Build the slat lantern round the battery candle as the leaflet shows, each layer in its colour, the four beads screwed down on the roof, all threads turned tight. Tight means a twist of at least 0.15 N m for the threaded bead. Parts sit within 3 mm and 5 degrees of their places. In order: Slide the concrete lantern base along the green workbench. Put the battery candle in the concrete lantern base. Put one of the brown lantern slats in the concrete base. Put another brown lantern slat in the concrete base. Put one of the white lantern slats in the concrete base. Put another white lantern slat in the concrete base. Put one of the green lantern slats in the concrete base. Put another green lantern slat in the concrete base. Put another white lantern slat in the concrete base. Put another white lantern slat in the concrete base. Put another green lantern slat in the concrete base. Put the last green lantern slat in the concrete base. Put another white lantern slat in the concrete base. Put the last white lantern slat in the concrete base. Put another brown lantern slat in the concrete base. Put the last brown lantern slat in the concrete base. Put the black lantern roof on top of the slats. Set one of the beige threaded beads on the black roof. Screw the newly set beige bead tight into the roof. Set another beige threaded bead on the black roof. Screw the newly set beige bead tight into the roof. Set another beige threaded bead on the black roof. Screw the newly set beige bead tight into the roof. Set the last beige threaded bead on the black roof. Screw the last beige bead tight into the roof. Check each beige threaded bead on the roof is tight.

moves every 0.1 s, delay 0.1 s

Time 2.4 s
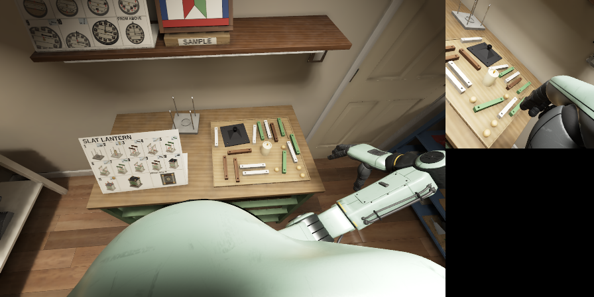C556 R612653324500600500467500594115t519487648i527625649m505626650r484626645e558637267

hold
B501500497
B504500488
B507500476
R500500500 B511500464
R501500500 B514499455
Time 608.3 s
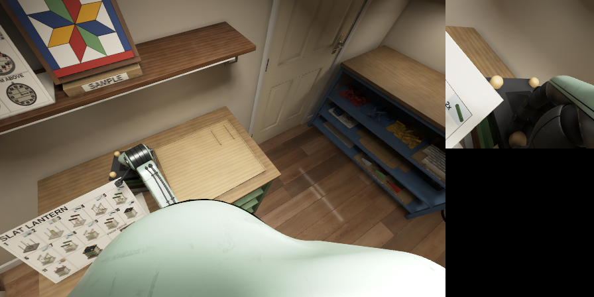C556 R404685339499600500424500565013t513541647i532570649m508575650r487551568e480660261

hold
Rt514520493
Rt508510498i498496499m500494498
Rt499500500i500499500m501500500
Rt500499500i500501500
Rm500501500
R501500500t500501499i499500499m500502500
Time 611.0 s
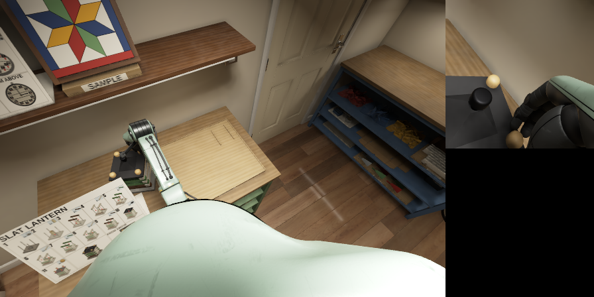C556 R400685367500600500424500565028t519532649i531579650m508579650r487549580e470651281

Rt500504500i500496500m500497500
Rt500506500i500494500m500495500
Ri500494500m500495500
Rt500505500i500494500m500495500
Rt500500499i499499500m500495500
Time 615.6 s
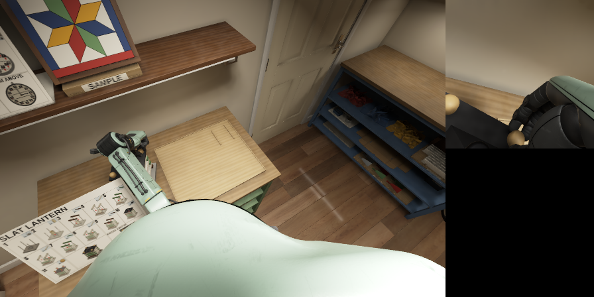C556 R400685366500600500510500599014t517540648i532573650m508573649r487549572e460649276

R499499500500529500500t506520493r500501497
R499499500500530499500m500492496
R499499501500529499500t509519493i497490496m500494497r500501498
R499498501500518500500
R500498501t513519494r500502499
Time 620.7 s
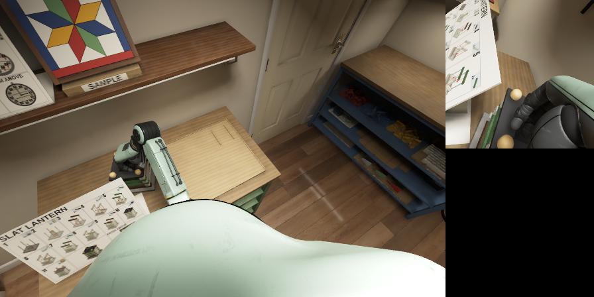C556 R404680340500600501400500500027t519533649i531579650m508579649r487549580e475654276

R500517498499493500500
R500508499
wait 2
R500500500t500501500i500499500m500499500
Rt500505500i500496500m500496500
hold
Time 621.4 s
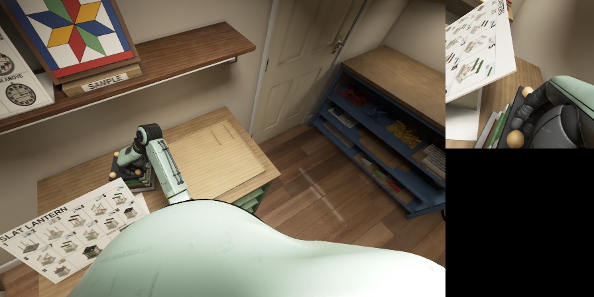C556 R404685340500600500400500493026t519534649i531579650m508578649r487549580e475654276

Rt500504500i500496500m501496500
Rt500504500i500496500m501496500
Rt500502499i500499500m500499500
Rt501511497i499496499m499496498r500500498
Rt502519494i498492497m499492496r500500496
Rt502521493i498490497m500491496
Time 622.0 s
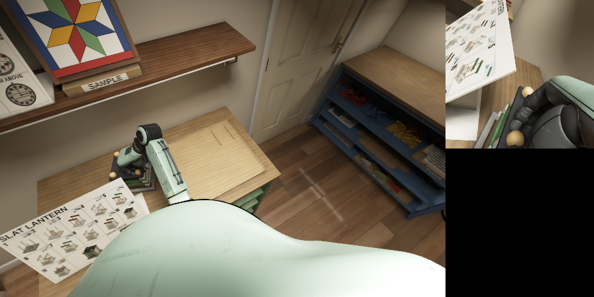C556 R404685340500600500400500494018t519538648i531575650m508575650r487549579e475654276

R500499500501505500500t502521493i498489496m500490496r500500497
R499499499501512500500r500500497
R499499499500521500500r500500497
R500499500500528500500i499490497r500500497
R500499500500530500500t505520493r500501497
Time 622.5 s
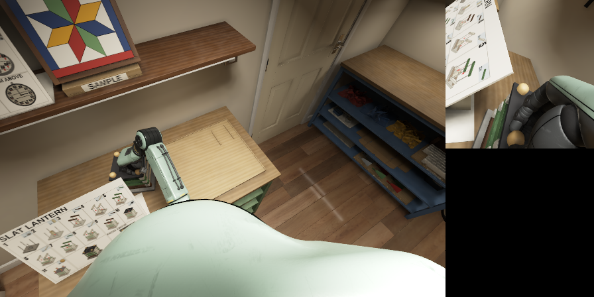C556 R404685340500600500402500518014t517540648i531573649m508574649r487549573e477657269

R499499500500529500500t506513497i499494499m499494498r500501497
R499499501501529500500t509514496m499493497r500501497
R500499501501526500500t510516495i498495498m499492497
R500499500501516500500t511520494i497492497m500492497r500501498
Rt510520493i497489496m500495498r499502499
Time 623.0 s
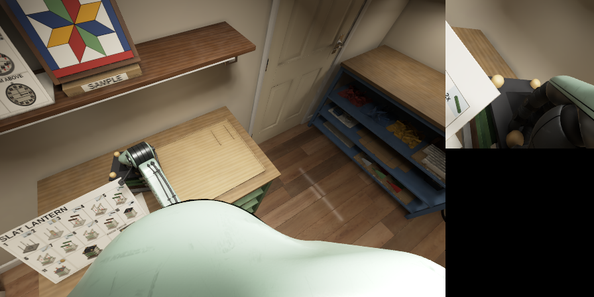C556 R404685340500600500423500564012t515541648i532574650m507569647r487550568e479659260

Rm500498499
Rt511519493
Rt508515495i498491497
Rt503505499i499497499m500499500
Rt500499500i500501500m500501500
hold
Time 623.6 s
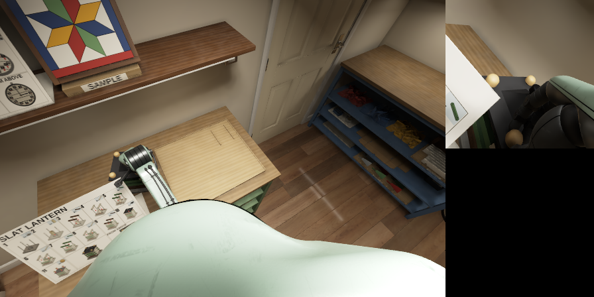C556 R404685340500600501425499566014t514540648i531575650m507569648r486552568e479660260

Rt501500500i500501500m500501500
Rt501500500i500501500m500501500
Rt501498500i500503500m500503500
Rt501497500i500504500m500505500
Ri500502500m500505500
Rm500502500
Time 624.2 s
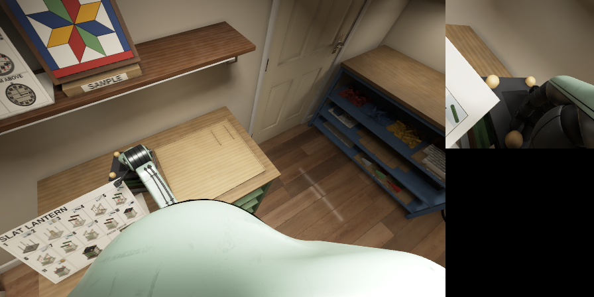C556 R404684340500600501425499566022t515536648i531579650m507574648r486552568e479659260

R500498500t502498500m500502501r501498505
R501487501t503498500m501502501r500499506
R500475505500500501500t503498501m501503502r500499506
R499469519503500505500t502499501r500499506
R496470531504500508500r500498505
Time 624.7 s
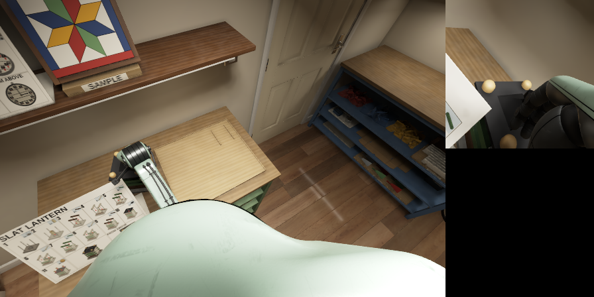C556 R403677342498600502425497566027t518533648i531579650m508578649r486550574e477658265

R487473535502503508500t501500500m500501500r500499504
R477478535499507506500
R466484531497509503500
R459492525496510500500
R458508516497508496500
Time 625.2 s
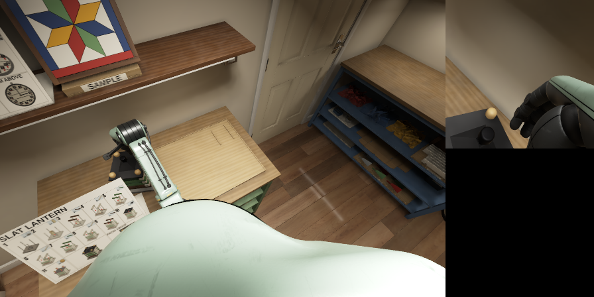C556 R391665360488599502433491573027t519533649i531579650m508579650r486549579e465650280

R460523508499505494500
R467532502500502494500
R475535498501500494500
R486533498502500496500
R494526498
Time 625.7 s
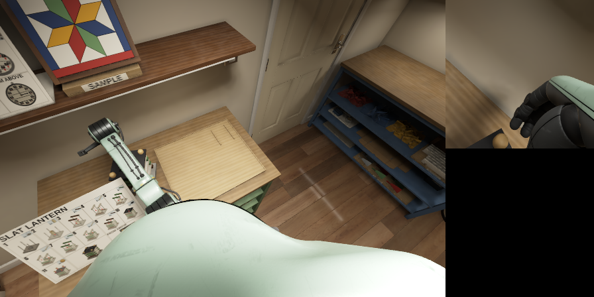C556 R374679363500600499437500577027t519533649i531579650m508579650r486549579e454644283

R499516498501500500500
hold
hold
hold
hold
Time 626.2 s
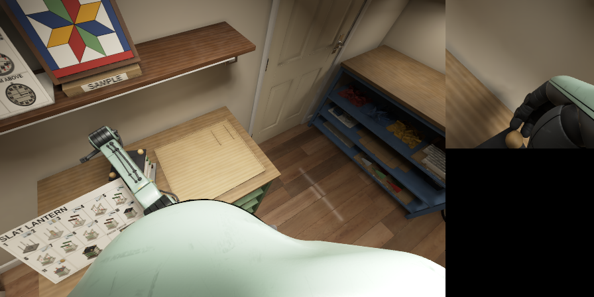C556 R373685363500600501437500578027t519533649i531579650m508579650r486549579e455644282

hold
R500500500t500502500i500498500m500498500
Rt500505500i500495500m500495500
hold
Rt500505500i500495500m500495500
Rt500499500i499500500m500495500
Rt500499500m500495500
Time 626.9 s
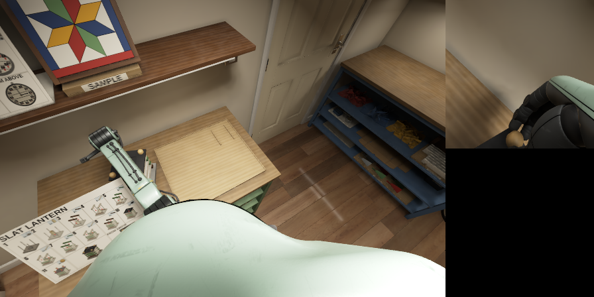C556 R373685363500600501437500578018t519537649i531575650m508573650r486549579e455645282

Rt501503499i499498499m500500499
Rt501511498i500493499m500497498r500500499
Rt502516496i499491498m499494497r500500496
Rt501517495i499491497m499493497
R500500500500501500500i498491497m500493497r500500497
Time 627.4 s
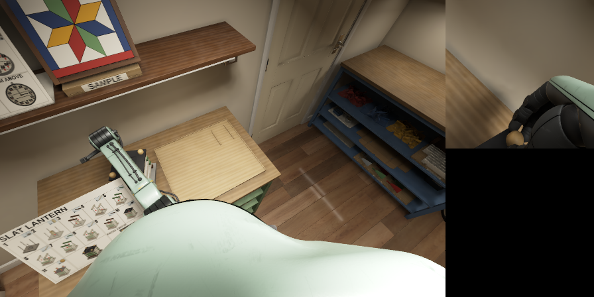C556 R373685363500600500437500578015t519539649i531574650m508571649r486549577e454645282

R500499500500505500500r500500497
R500499499500511500500r500500497
R500499499500519500500t502516495r500501497
R500499499500526500500t504517495i498490497m499492497r500501497
R500499499500529499500r500501497
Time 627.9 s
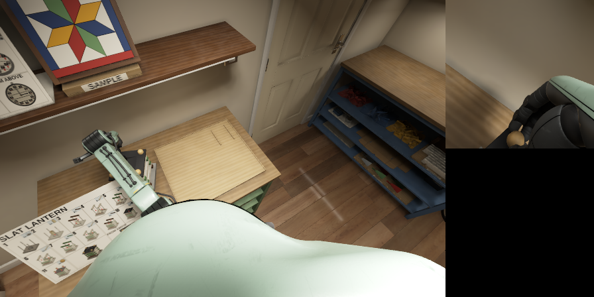C556 R373685363499600500461500592014t515539648i531573650m508572650r486550571e452644280

R500499499500529499500t507519494i498489497m499490496r500501497
R499500499500530500500t508521493i498488496m499489495r500501497
R498499499500529500500m500492497r500501498
R498499499500517499500t511520494i497488496
R499499500500506499500t513520494i497488496
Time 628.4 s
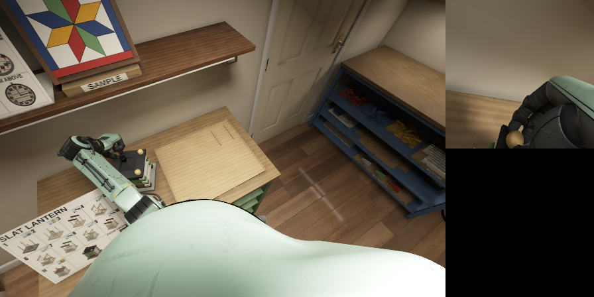C556 R373685362500600500509500600010t512541647i532572650m508569649r486551567e443639280

hold
Rt516520494i497488496
Rt512515496i497491497m500494497
Rt504505499i499497499m500498499
Rt500499500i500501500m500501500
hold
Rt501499500m500501500
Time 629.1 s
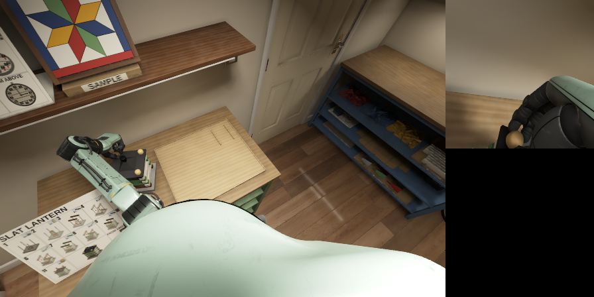C556 R373685362500600500510500599014t511539647i532574650m508571649r486551567e442638280

Ri500501500
Rt501497500i500503500m500503500
Rt504493501i499507500m500508500r500499503
Rt507488501i499509500m500513500r500497507
Ri499508500m500512500r501497508
Rt504494500m500506500r500499507
